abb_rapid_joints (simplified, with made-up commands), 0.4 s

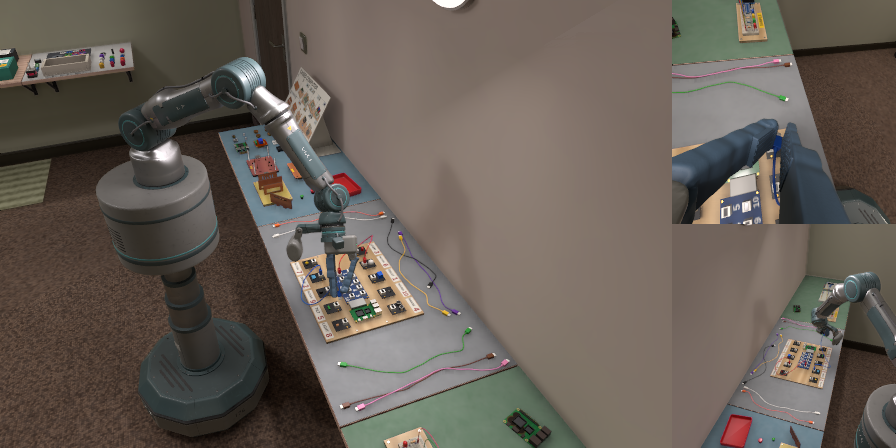R joints 70 58 86 -67 35 -54, 149 -700 140, -39 -47 -79, -67 73 -11, 9. Torso joints 308. Base. Camera -499 -1428 1063, 54 60 -58, 73 -68 -3
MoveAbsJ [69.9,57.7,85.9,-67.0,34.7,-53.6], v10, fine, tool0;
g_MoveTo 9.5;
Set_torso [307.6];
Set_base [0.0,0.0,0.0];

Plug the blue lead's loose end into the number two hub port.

MoveAbsJ [68.7,54.3,83.9,-38.2,35.3,-66.6], v300, fine, tool0;
g_MoveTo 6.8;
Set_base [0.1,0.2,0.0];
